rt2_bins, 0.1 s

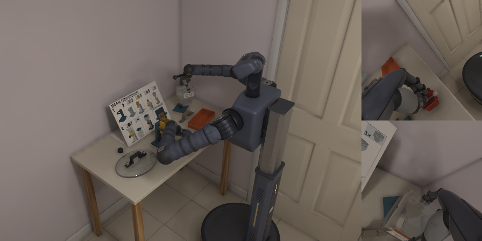R 693 -281 223, -10 -18 -98, 89 -47 -1, 85, tips 15 -4 124, 24 95 125, 6 96 125, -10 43 56, -22 42 51. L 420 50 54, -1 -5 -100, 20 98 -6, 0, tips 15 -41 124, 23 -55 125, 6 -53 125, -9 -40 61, -21 -40 55. Base. Camera -615 1427 1441, 51 -64 -57, -78 -62 0

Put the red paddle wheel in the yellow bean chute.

0 128 128 128 128 128 128 70 128 128 128 128 128 128 128 128 128 128 128 128 128 128 128 128 128 137 129 127 138 255 128 128 128 128 128 128 128 128 128 128 128 128 128 128 128 128 128 128
